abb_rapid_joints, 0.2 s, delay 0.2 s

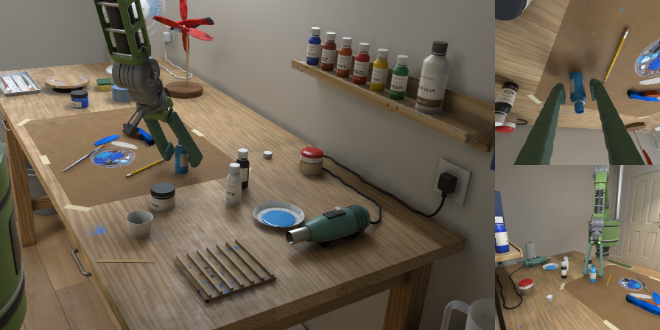R joints -35 62 99 -1 -16 1, 674 419 51, 48 33 -81, -57 82 0, 58. Torso joints 73. Camera 122 -788 641, 48 77 -42, 86 -51 5
MoveAbsJ [-34.6,61.7,99.1,-0.8,-16.5,0.8], vmax, fine, tool0;
g_MoveTo 58.3;
Set_torso [73.3];

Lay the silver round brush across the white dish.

MoveAbsJ [-36.3,52.7,106.2,-0.9,-9.0,2.0], vmax, fine, tool0;
